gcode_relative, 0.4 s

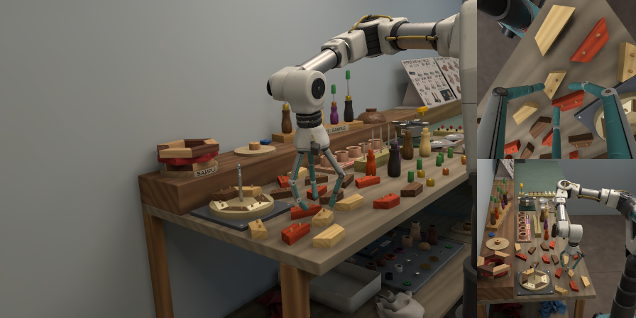R 411 -71 53, 2 -16 -99, 100 10 1, 58, tips 0 -35 199, 31 18 199, -31 18 199. Base. Camera -88 832 403, 62 -75 -22, -78 -62 -7

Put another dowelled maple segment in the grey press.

G91 G1 X-1.9 Y1.4 Z-0.6 A0.2 B-0.2 C0.4 S58.2
